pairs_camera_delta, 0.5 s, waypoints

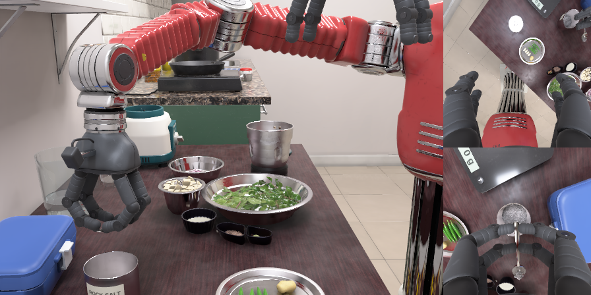R -170 122 660, -2 99 16, -96 -6 28, 4, tips 18 -11 130, 18 9 130, -18 9 130, -18 -9 130. L 153 -135 514, 2 96 27, -69 -18 70, 126, tips 18 74 147, 18 -74 147, -18 -74 147, -18 74 147. Camera 406, -1 -96 -26

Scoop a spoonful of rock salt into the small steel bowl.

R: position x=-2 y=-16 z=+80 rotation rx=+4.7 ry=+11.8 rz=+2.1 grip=-4 thumb thumb_x=+0 thumb_y=+4 thumb_z=-2 index index_x=-1 index_y=-8 index_z=-4 middle middle_x=-1 middle_y=-7 middle_z=-5 ring ring_x=-1 ring_y=+9 ring_z=-6 | L: position x=+0 y=-1 z=+0
